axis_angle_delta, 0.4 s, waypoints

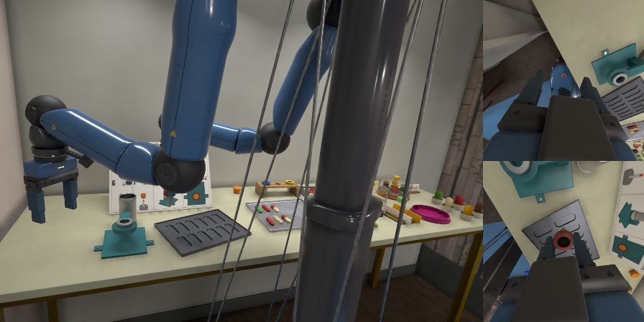R 455 20 937, 0 -1 -100, 88 -47 0, 38. L 422 361 977, 0 0 -100, 39 -92 0, 72. Base. Camera -291 566 1298, 62 -74 -26, -75 -65 9

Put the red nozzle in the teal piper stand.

right position: 0.7 15.0 0.3; rotation: 0.01 0.00 1.00 12.0; gripper: 3.2
left position: 0.0 0.0 0.0
base: 0.0 0.0 0.0
